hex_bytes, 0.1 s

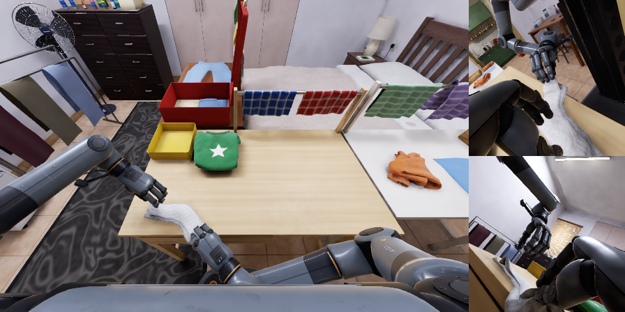R -125 572 136, -54 63 55, -41 -77 49, 0, tips 16 37 125, 24 51 125, 6 51 125, -13 48 121. L -294 534 244, 10 99 -11, -93 14 34, 40, tips 17 -19 123, 26 -75 125, 6 -75 124, -15 -75 121. Base. Head 0 50. Camera 1400, 0 77 64, 100 0 0

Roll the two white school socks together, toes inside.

82E80E80A8297E9814FE681888C7997F37A17CA8007CC7E480080080080080080080080080095F800800800800800800800800800800800800800800800800800
